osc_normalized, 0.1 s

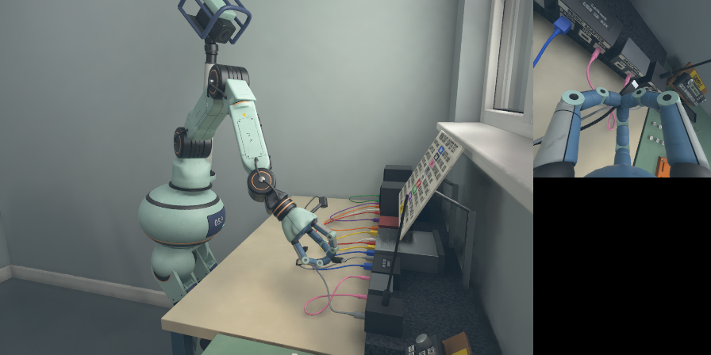R 570 -397 110, 75 -15 -65, 2 -97 26, 1, tips 0 -9 133, 5 3 131, -8 6 133. Base. Camera 692 -1206 487, -32 92 -21, 95 32 -3

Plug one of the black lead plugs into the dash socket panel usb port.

[0.037, 0.005, -0.057, -0.024, 0.057, 0.083, 1.00, 0.000, 0.000, 0.000, 0.000, 0.000, 0.000, 0.000, 0.000, 0.000, 0.000, 0.000, 0.000]
